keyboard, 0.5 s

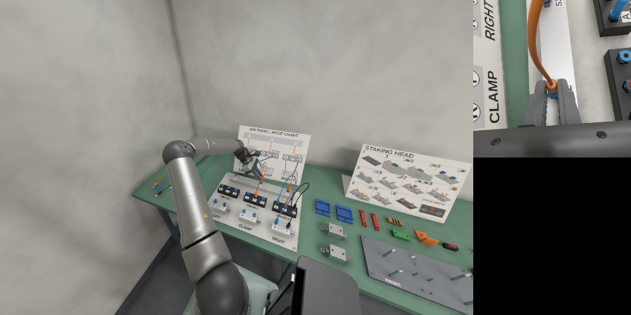R 134 645 622, 59 77 -25, -38 0 -92, 11. Base. Head -67 39. Camera 730, 0 63 78, 100 0 0

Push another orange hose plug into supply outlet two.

> f20 w1 x11
